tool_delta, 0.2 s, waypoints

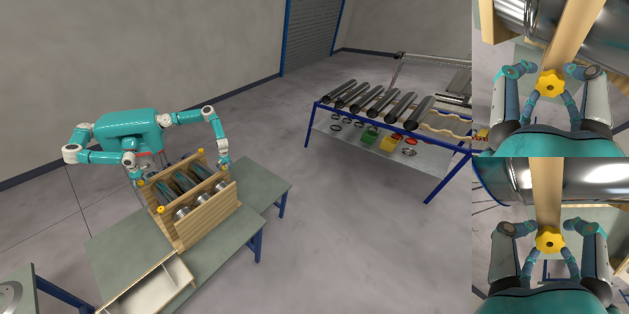R -689 960 914, -1 100 0, -5 0 -100, 56, tips 0 -34 123, 34 0 123, 0 35 123, -35 0 123. L -121 959 1036, 0 100 0, -95 0 -32, 56, tips 0 34 123, 35 0 123, 0 -35 123, -34 0 123. Base. Camera 1464, -3 64 77, 100 4 0

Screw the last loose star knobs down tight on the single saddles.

R500500499500500421499t500501500i499500500m500500500r500500500 L500500500500500398499t500500500i499500500m500500500r500500500 B499500500
